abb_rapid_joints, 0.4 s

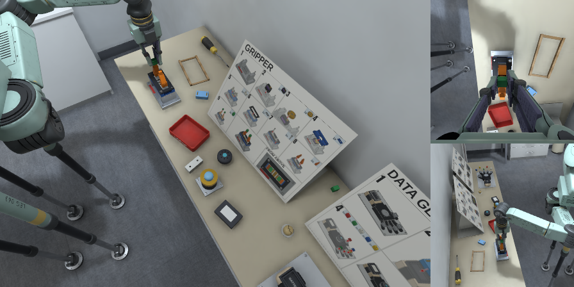R joints -101 107 75 115 68 96 -125, 548 264 156, 1 -1 -100, 95 30 0, 18. Torso joints 617. Base. Camera 593 -457 784, 12 48 -87, 97 -23 0
MoveAbsJ [-100.6,107.1,74.7,114.6,67.8,95.7,-125.0], vmax, fine, tool0;
g_MoveTo 18.2;
Set_torso [617.3];
Set_base [0.0,0.0,0.0];

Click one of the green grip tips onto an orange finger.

MoveAbsJ [-100.6,106.8,75.7,115.4,68.9,94.9,-125.4], vmax, fine, tool0;
g_MoveTo 8.2;
Set_base [0.0,-0.1,0.0];
